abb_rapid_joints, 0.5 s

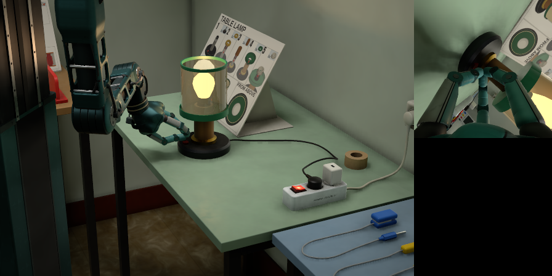R joints -99 2 96 -13 -89 56, 143 408 857, 61 56 -56, 41 38 83, 0, tips 0 -7 152, 7 4 153, -7 4 152. Torso joints 749. Base. Camera 777 -1230 1605, -30 87 -40, 95 32 0
MoveAbsJ [-99.1,1.6,96.3,-13.2,-88.8,55.9], vmax, fine, tool0;
g_MoveTo 0.0;
Set_thumb [0.0,-7.3,152.0];
Set_index [7.1,4.1,152.9];
Set_middle [-7.4,4.3,152.0];
Set_torso [749.5];
Set_base [0.0,0.0,0.0];

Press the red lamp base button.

MoveAbsJ [-105.0,-1.4,102.1,-14.1,-92.9,60.8], vmax, fine, tool0;
Set_thumb [0.0,-5.3,150.0];
Set_index [2.4,1.0,150.3];
Set_middle [-3.5,2.3,150.0];
Set_base [0.2,0.0,0.0];
